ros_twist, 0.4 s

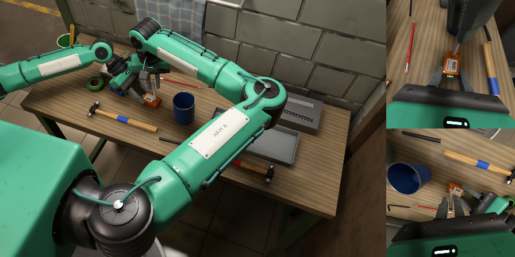R 568 -81 105, -1 0 -100, -41 91 0, 16. L 575 -35 17, -12 -66 -74, -98 18 0, 39. Base. Camera -38 -409 911, 51 16 -85, 31 -95 1

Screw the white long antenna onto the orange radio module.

right_twist: {linear: {x: 0.000, y: 0.000, z: 0.000}, angular: {x: 0.00, y: 0.00, z: 1.26}}
right_gripper: {position: 0.016}
left_twist: {linear: {x: 0.000, y: 0.000, z: 0.000}, angular: {x: 0.00, y: 0.00, z: 0.00}}
left_gripper: {position: 0.029}
cmd_vel: {linear: {x: 0.000, y: 0.000}, angular: {z: 0.000}}
